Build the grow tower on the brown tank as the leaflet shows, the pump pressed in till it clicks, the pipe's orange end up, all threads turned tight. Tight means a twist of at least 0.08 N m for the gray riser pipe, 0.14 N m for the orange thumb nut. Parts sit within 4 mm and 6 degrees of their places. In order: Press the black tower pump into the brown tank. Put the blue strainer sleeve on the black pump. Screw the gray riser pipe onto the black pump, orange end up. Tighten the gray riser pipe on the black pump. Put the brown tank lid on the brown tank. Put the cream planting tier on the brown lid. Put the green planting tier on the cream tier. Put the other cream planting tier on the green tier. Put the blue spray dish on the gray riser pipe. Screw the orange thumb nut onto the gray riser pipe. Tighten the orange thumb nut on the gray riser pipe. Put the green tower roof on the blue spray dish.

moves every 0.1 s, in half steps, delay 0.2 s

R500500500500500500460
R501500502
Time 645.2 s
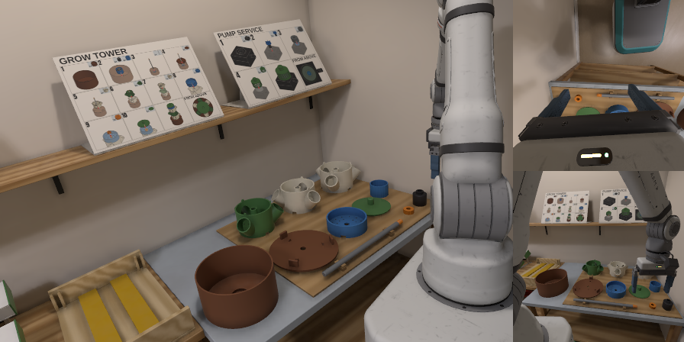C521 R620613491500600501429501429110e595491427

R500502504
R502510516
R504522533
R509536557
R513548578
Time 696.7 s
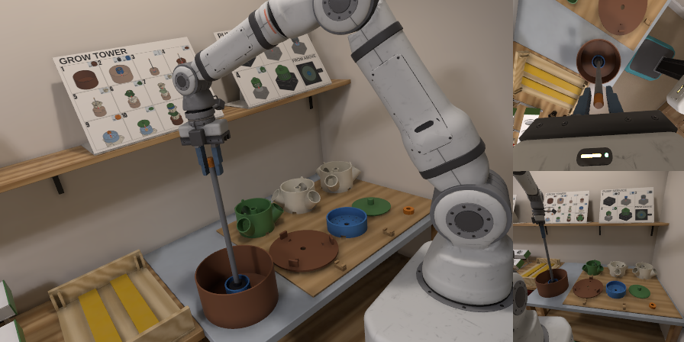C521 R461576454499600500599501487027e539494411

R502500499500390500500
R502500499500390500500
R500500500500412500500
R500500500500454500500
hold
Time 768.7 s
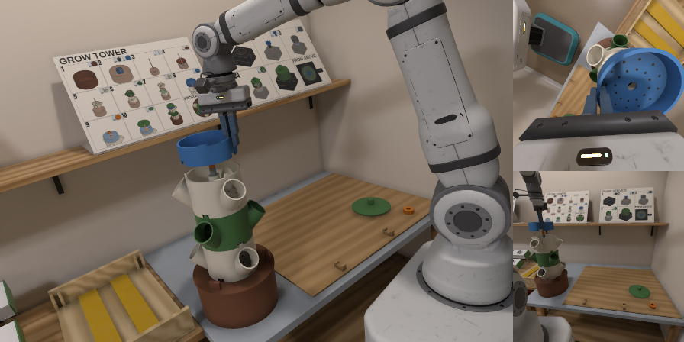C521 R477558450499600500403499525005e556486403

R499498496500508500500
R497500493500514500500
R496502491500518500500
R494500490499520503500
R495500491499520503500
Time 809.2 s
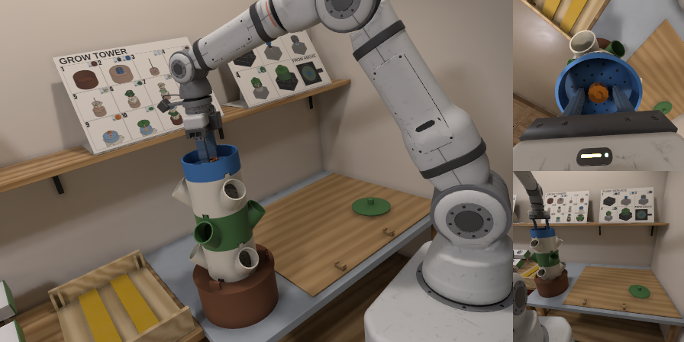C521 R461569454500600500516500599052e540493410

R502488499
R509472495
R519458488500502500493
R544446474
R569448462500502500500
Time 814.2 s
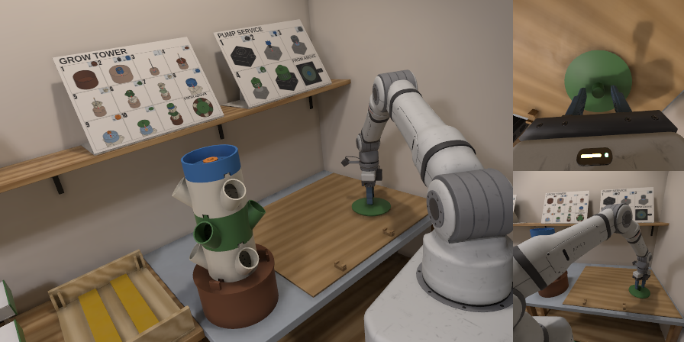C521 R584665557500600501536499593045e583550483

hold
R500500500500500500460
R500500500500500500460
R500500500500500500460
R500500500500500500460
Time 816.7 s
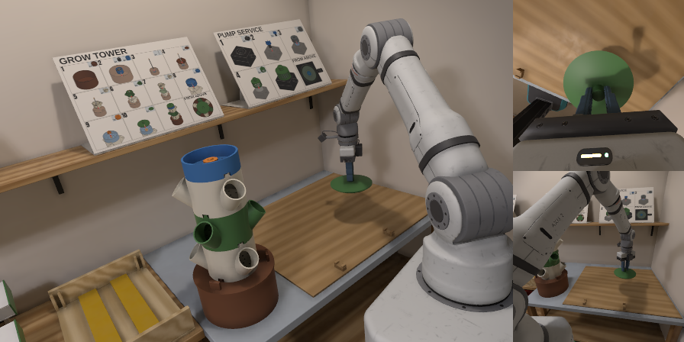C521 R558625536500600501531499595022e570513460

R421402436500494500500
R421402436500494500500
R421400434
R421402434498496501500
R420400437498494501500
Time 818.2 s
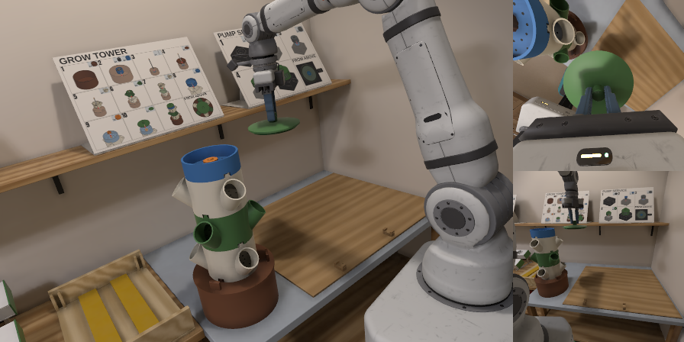C521 R498551485500600501517499599022e558488414

R401478416498496501500
R396494414498494501500
R397508418498494501500
R406516425
R430526441500498500500
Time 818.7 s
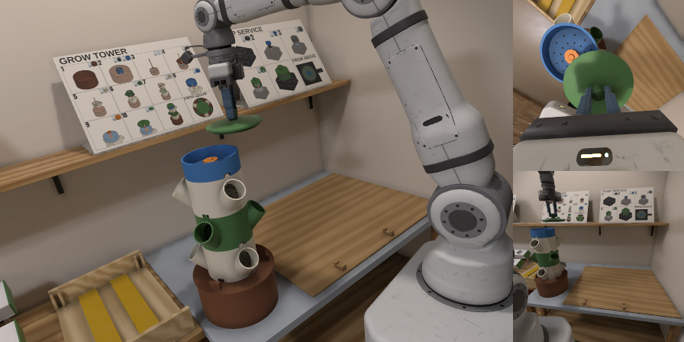C521 R472546464499600500512500599022e549490410

R452532461500498500500
R475530480
R491522493
R499512498
R500506500
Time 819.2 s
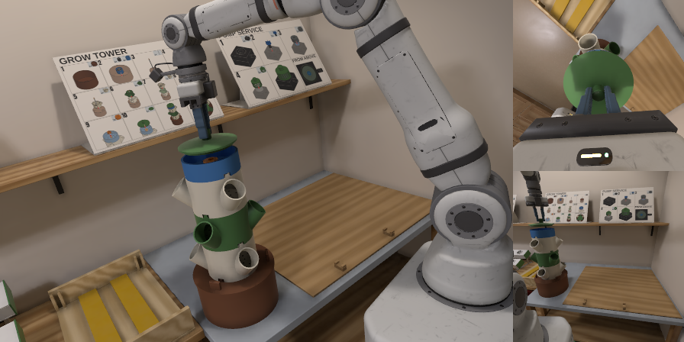C521 R461553454500600500511500599022e542492409

hold
hold
hold
hold
R502500499
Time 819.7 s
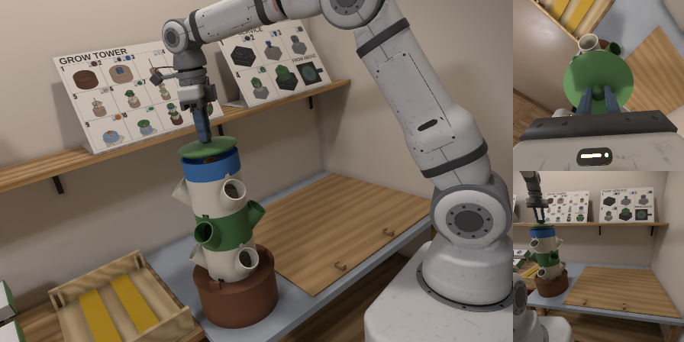C521 R461553454499600500511500599022e542492409

R500504500
R500510500
R500516500
R500518500
R500516500501498502500
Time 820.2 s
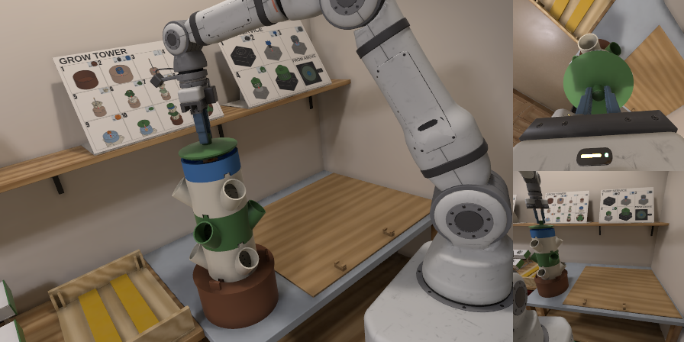C521 R461555454499600500511500599022e542492410

R500512500
hold
hold
R500500500
hold
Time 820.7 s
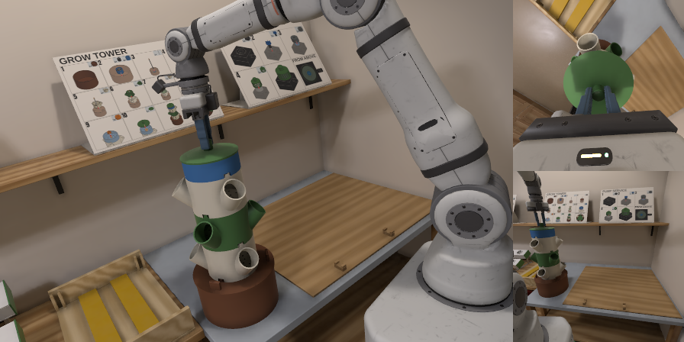C521 R461558454499600500511500599022e542492409

hold
R500502500500500500521
hold
hold
hold
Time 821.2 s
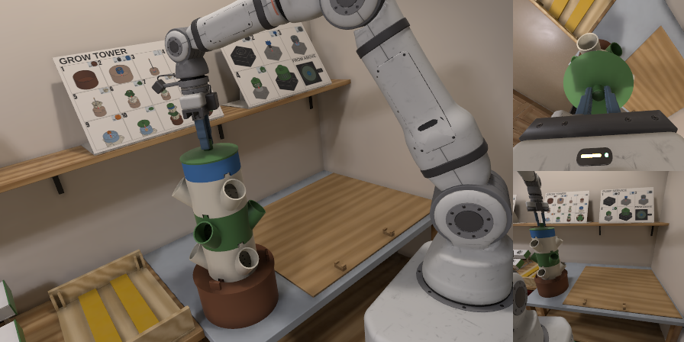C521 R461558454499600500511500599022e542492410

hold
R502498499
hold
hold
hold
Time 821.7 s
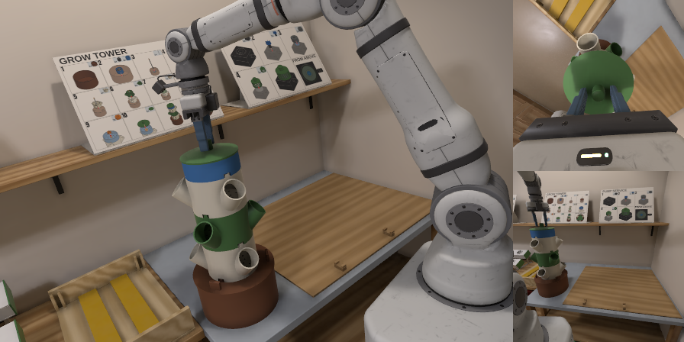C521 R461558454499600500511500599043e542492409

R500496500
R500490500
R504474499
R510456494
R528442483
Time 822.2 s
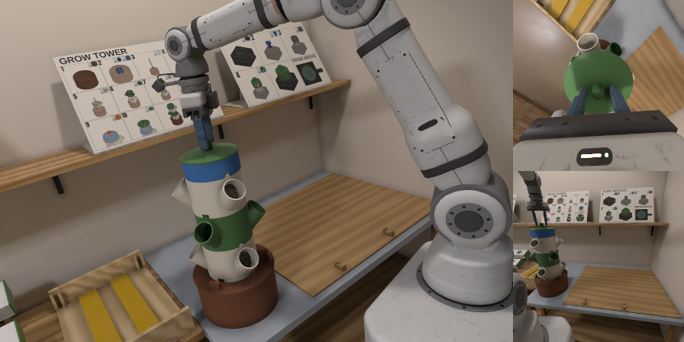C521 R461556454499600500511500599043e543492409

R547434471
R571440457
R589450448
R598462443
R596468443
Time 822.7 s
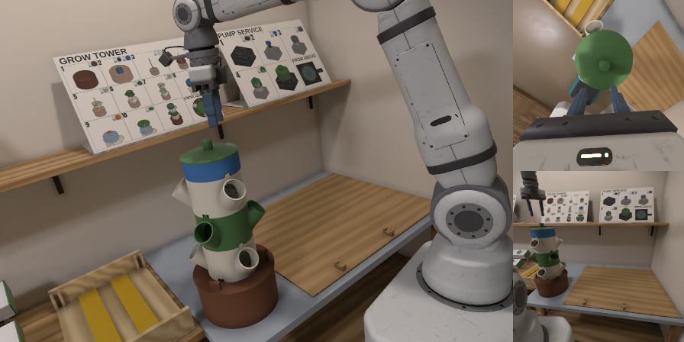C521 R475542446499600500510500599043e557486401

R578476452
R557482465
R531490481
R514496492
R504498499
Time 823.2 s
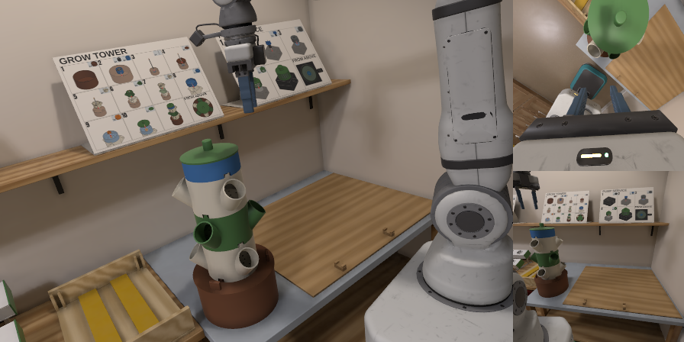C521 R493536436498600501510500599043e575482391

hold
hold
R500500500
hold
hold
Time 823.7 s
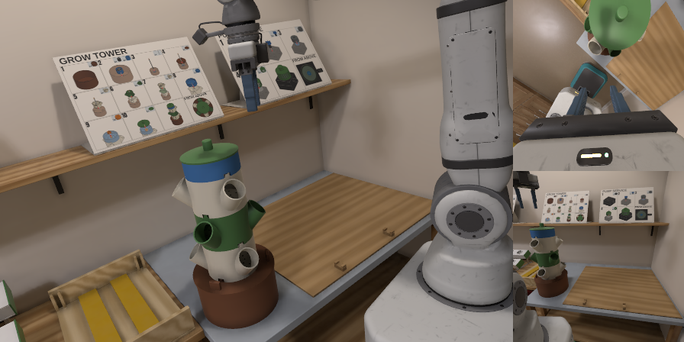C521 R493536435499600500510500599043e575482391

hold
hold
hold
hold
hold
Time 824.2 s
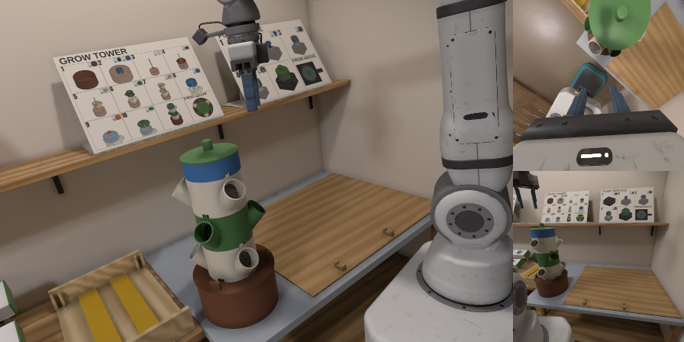C521 R493536435499600500510500599043e575482391

hold
hold
hold
hold
hold
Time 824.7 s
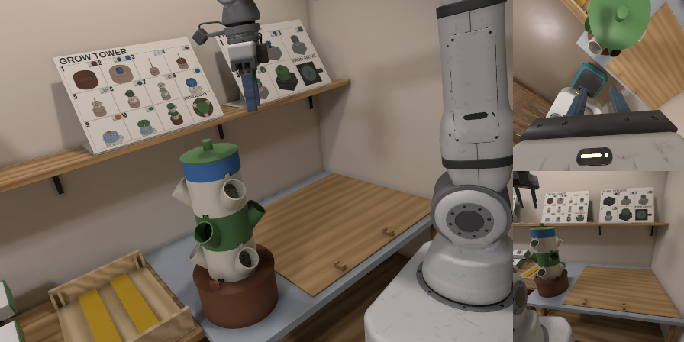C521 R493536435499600500510500599043e575482391

hold
hold
hold
hold
hold
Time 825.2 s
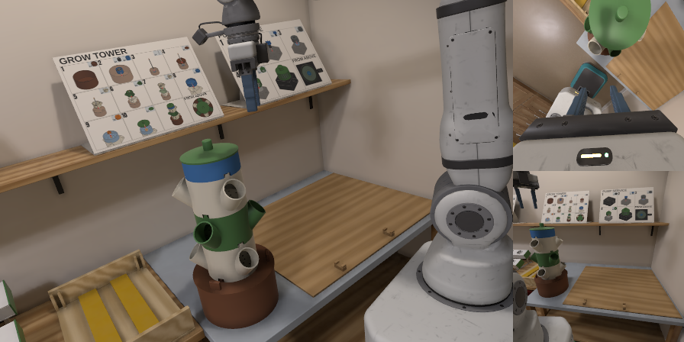C521 R493536435499600500510500599043e575482391

done
